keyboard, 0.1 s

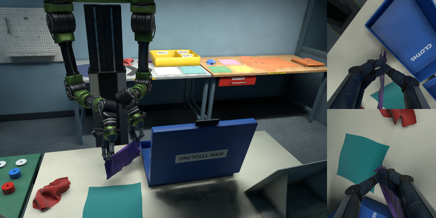R -239 718 926, -11 95 -31, -53 21 82, 0, tips 0 -6 145, 12 2 146, -12 3 147. L -122 716 1083, 0 100 0, 80 0 -60, 0, tips 0 8 145, 12 -3 146, -12 -1 146. Base. Camera 864, 1 44 90, 100 -3 0

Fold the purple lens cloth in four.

-
